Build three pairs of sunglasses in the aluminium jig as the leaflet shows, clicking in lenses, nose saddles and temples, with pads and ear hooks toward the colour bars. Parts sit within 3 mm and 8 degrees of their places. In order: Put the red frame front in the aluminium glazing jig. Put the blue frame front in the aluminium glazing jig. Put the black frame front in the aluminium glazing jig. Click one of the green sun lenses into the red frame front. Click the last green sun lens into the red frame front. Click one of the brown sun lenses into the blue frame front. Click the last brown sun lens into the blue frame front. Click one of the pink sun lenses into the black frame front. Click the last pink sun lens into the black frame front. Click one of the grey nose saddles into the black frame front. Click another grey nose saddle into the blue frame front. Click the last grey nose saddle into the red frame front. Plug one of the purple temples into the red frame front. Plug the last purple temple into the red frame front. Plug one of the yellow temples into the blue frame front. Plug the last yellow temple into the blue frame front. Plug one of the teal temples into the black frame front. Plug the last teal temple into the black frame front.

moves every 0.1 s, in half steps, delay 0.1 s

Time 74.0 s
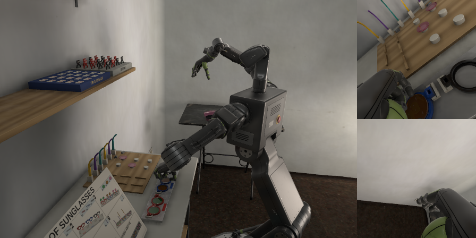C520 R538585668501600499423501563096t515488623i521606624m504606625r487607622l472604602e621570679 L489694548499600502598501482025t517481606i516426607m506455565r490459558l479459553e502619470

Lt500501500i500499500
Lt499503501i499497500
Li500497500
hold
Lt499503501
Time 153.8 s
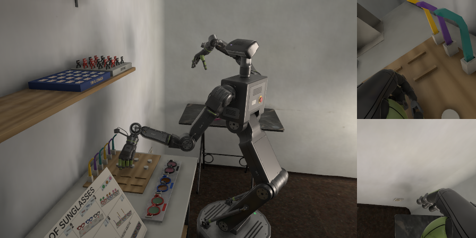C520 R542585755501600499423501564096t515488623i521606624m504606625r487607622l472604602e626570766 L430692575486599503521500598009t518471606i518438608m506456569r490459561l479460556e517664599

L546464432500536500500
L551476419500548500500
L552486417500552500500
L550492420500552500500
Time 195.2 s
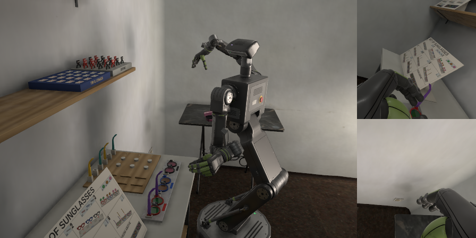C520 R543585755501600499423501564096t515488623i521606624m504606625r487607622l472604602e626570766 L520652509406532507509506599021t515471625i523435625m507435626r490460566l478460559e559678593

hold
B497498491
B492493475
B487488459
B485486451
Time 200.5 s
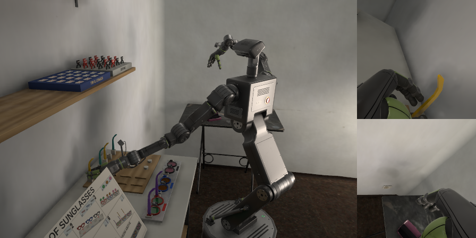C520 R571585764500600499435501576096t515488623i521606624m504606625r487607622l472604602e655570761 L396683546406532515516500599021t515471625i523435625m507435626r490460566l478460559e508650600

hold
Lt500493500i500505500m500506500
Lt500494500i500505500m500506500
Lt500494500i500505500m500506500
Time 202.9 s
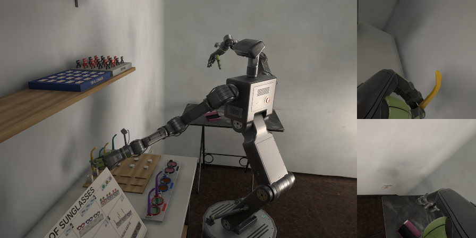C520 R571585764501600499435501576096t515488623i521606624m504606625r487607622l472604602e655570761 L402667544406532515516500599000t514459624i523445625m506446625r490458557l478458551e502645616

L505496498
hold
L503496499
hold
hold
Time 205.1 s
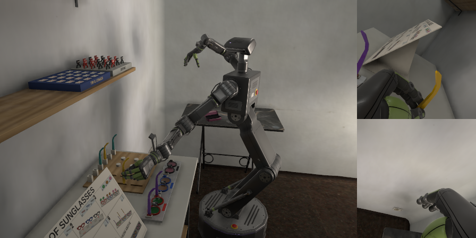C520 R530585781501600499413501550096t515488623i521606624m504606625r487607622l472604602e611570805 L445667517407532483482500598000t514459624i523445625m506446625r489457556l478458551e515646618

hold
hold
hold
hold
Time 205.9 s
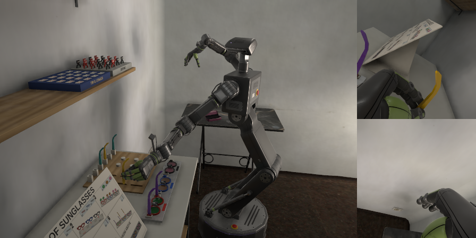C520 R531585780501600500413501550096t515488623i521606624m504606625r487607622l472604602e611570805 L444667517407532483482500598000t514459624i523445625m506446625r489457556l478458551e514646618

L531500531500502500500
L550502546500506500500
L569502552499512502500
L582504545499518502500
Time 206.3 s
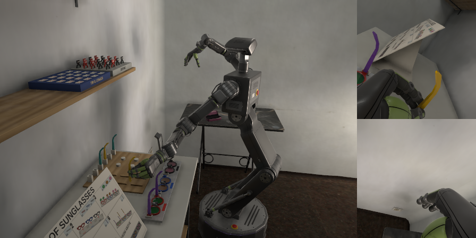C520 R530585780501600500413501550096t515488623i521606624m504606625r487607622l472604602e611570805 L453668524406532486485500599000t514459624i523445625m506446625r489457556l478458551e516650626

L588506531500520500500
L593510517500524500500
L592512501499524502500e564544470
L589512480500524503500e561532449
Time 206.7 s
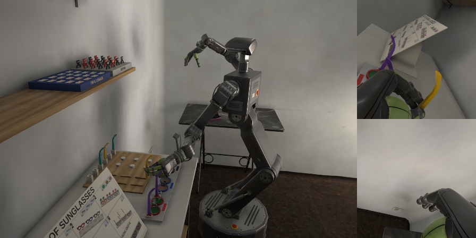C520 R531585780501600500413501550096t515488623i521606624m504606625r487607622l472604602e611570805 L472670531405532501501500600000t514459624i523445625m506446625r489457556l478458551e528662630

L581514465500522500500e559522435
L564514460500516500500
L547512459500508500500
L531510469500504500500
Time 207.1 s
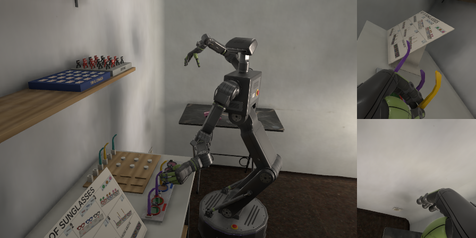C520 R531585780501600500413501550096t515488623i521606624m504606625r487607622l472604602e611570805 L488674524406532514514500599000t514459624i523445625m506446625r489457556l478458551e540668617

L519506480
L509500492
hold
hold
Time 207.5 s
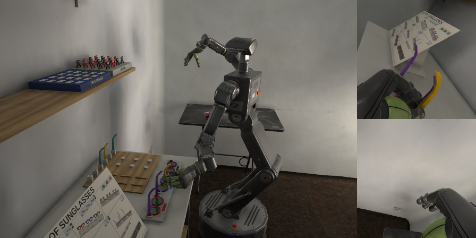C520 R531585780501600500413501550096t515488623i521606624m504606625r487607622l472604602e611570805 L491675520406532515515500599000t514459624i523445625m506446625r489457556l478458551e544667611

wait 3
L502498501
L502500501
hold
hold
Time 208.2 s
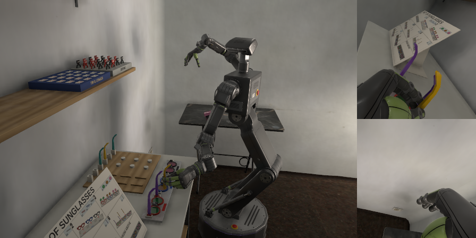C520 R531585780501600500413501550096t515488623i521606624m504606625r487607622l472604602e611570805 L491676520406532515515500599000t514459624i523445625m506446625r489457556l478458551e544667612

hold
L492498504498500499500
L480502509496500499500
L474504510t505460477
L474504510497498500500
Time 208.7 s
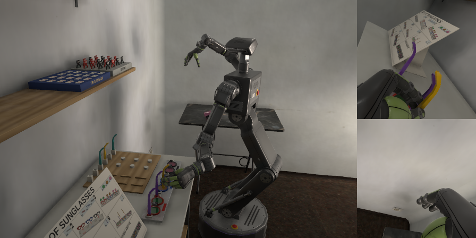C520 R531585780501600500413501550096t515488623i521606624m504606625r487607622l472604602e611570805 L488676521406533514515501599000t514459624i523445625m506446625r489457556l478458551e543667612

L481508507496498499500
L488514505
L496514502
L502510501
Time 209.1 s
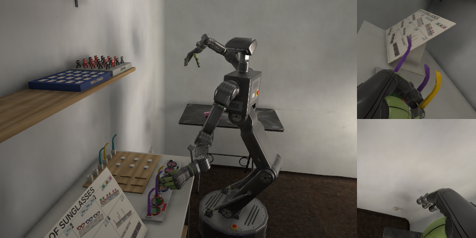C520 R531585780501600500413501550096t515488623i521606624m504606625r487607622l472604602e611570805 L484679522407533513515503599000t514459624i523445625m506446625r489457556l478458551e541667614

L503508503
hold
hold
hold
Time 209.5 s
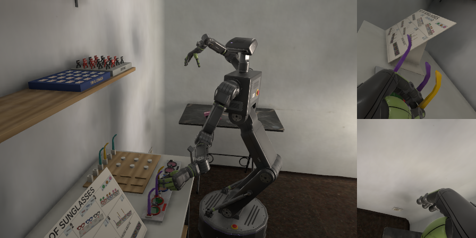C520 R531585780501600499413501550096t515488623i521606624m504606625r487607622l472604602e611570805 L483680522406533512514504599000t514459624i523445625m506446626r489457556l478458551e541667614

L502492501
L502480501
L501480498
hold
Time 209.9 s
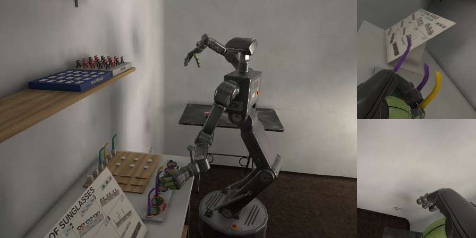C520 R531585780501600500413501550096t515488623i521606624m504606625r487607622l472604602e611570805 L483678522407533513515503599000t514459624i523445625m506446626r489457556l478458551e541667614

hold
hold
hold
L504506508500498500500
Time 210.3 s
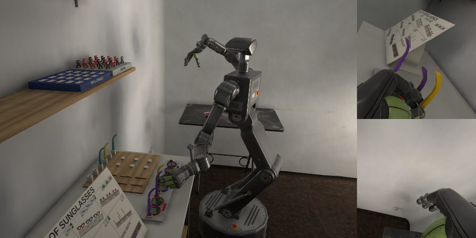C520 R531585780501600500413501550096t515488623i521606624m504606625r487607622l472604602e611570805 L483677522407533513515503599000t514459624i523445625m506446626r489457556l478458551e541667614

L504512511497496500500
L502514510e494502513
L502512504
L502508501
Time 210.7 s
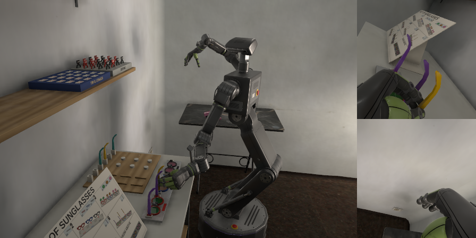C520 R531585780501600500413501550096t515488623i521606624m504606625r487607622l472604602e611570805 L483680524406534511513505599000t514459624i523445625m506446626r489457556l478458551e541668617

L503500500
hold
hold
L502504501
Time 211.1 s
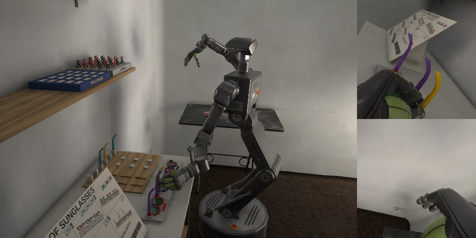C520 R531585780501600500413501550096t515488623i521606624m504606625r487607622l472604602e611570805 L484681523406533511513504599000t514459624i523445625m506446626r489457556l478458551e541668617

L500512500503500500500
L500516500t504460478i496521490
L500520503
L499520504
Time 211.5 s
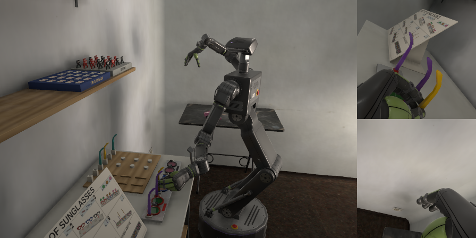C520 R531585780501600499413501550096t515488623i521606624m504606625r487607622l472604602e611570805 L484682523406533511513504599000t515459625i524445625m506446626r489457556l478458551e541667616

hold
L497518503
hold
L497516503
L499506502
L500498500t500469484i495516492m499516491
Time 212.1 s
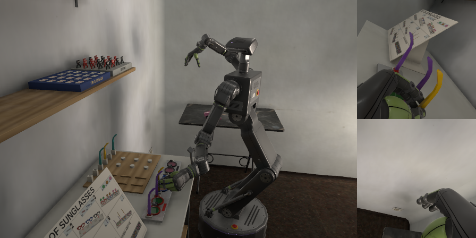C520 R531585780501600499413501550096t515488623i521606624m504606625r487607622l472604602e611570805 L484682523406533510512504599000t515459625i525445625m506445626r489457556l478458551e541668616

L500498500t500489496i498505498m500506497
Lt501501500i501499500m500499500
Lt502503500i502496500m501497500
Lt501504500i501495500m500495500
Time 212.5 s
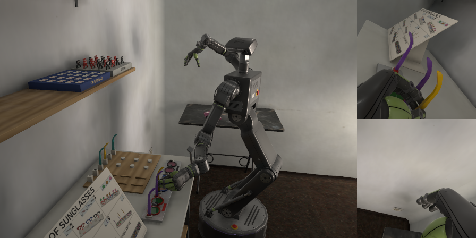C520 R531585780501600500413501550096t515488623i521606624m504606625r487607622l472604602e611570805 L484681523406533511513503599003t515461625i524444626m506444626r489457556l478458551e541668616

Lt500508499i500493500m500493499r500502503l501502503
L502496501t499506499i500497500m500496499r500501503l500501503
Lt499503500i499500500m500499500r500502506l500501504
L504494501r500500504
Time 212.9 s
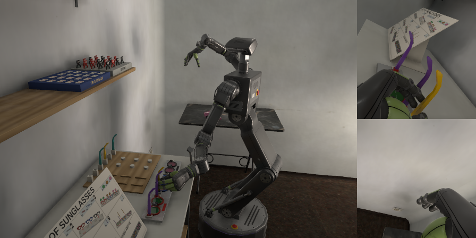C520 R531585780501600500413501550096t515488623i521606624m504606625r487607622l472604602e611570805 L483682523406534511513503599015t515468624i524438625m506438625r490458559l478459554e541668616

L514492499t500499500r500500504l501502504
L524490499r500500502
L528488497r500500502l501501503
L525488498r500500502
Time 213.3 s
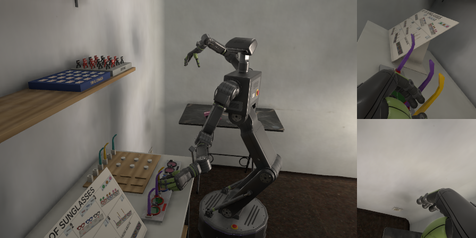C520 R531585780501600500413501550096t515488623i521606624m504606625r487607622l472604602e611570805 L487681523406534511513503599013t515467624i524439625m506439625r490459564l478461558e542668616

L516492500
L507496501r500501501
hold
hold
L513492519t500504500i500496500m500496500
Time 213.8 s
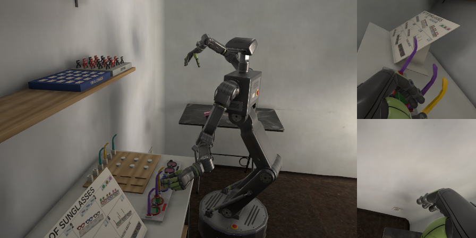C520 R531585780501600500413501550096t515488623i521606624m504606625r487607622l472604602e611570805 L489680523406534511513503599013t515467624i524439625m506439625r490460566l479461559e543669616

L523486538
L512486551500502500500e494510545
L491488558502502501500
L461492563502502501500
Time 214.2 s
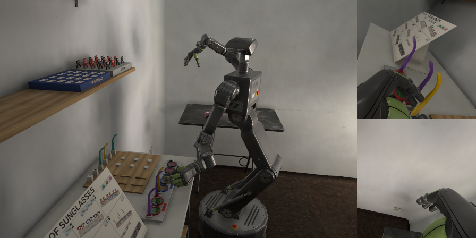C520 R531585780501600500413501550096t515488623i521606624m504606625r487607622l472604602e611570805 L492678530407534511513503599020t515471624i524436625m506435625r490460566l479461559e543671623

L434494567
L420496566502502501500e460484558
L415496562502502501500e459478552
L415496559502502501500e463476548
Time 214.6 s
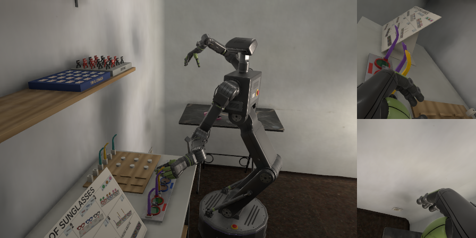C520 R531585780501600500413501550096t515488623i521606624m504606625r487607622l472604602e611570805 L478677544407533513514502599021t515471624i524435625m506435625r490460566l479461559e537669636

L415498559502502501500e465474546
L415498559e466474544
L415496562500502500500e468472541
L418496562502502501500e471470538
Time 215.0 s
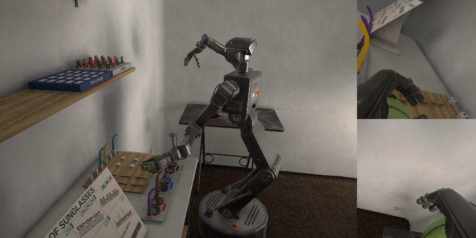C520 R531585780501600500413501550096t515488623i521606624m504606625r487607622l472604602e611570805 L459677557407533514516501599021t515471624i524435625m506435625r490460566l479461559e529663646

L418496562e472468537
L415498562e473470532
L415498562500502500500e474470525
L416500560
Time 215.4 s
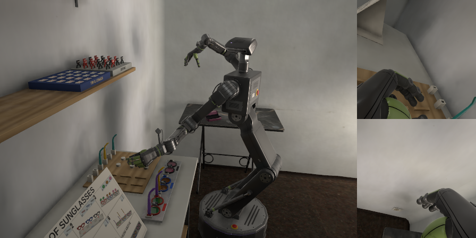C520 R531585780501600500413501550096t515488623i521606624m504606625r487607622l472604602e611570805 L439677571407532516517501599021t515471624i524435625m506435626r490460566l479461559e522657654

L419502557502500501500
L430506551
L443508541
L459508528
